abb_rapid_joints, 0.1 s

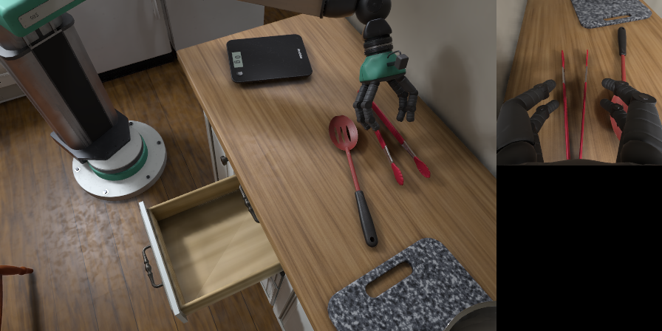R joints -20 214 256 -42 -65 155, 1091 223 971, 61 -43 -67, -58 -82 0, 69, tips 18 -43 146, 18 42 146, -18 42 146, -18 -42 146. Torso joints 806. Camera 1153 -373 1601, -32 41 -85, 79 62 0
MoveAbsJ [-20.2,213.8,256.5,-42.3,-64.9,155.2], vmax, fine, tool0;
g_MoveTo 69.1;
Set_thumb [18.4,-42.8,146.4];
Set_index [18.4,42.3,146.4];
Set_middle [-18.4,42.2,146.4];
Set_ring [-18.4,-42.3,146.4];
Set_torso [806.1];

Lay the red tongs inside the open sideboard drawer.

MoveAbsJ [-20.0,217.1,259.8,-41.0,-65.4,154.4], vmax, fine, tool0;
g_MoveTo 69.5;
Set_thumb [18.4,-43.0,146.5];
Set_index [18.4,42.6,146.4];
Set_middle [-18.4,42.6,146.4];
Set_ring [-18.4,-42.6,146.4];
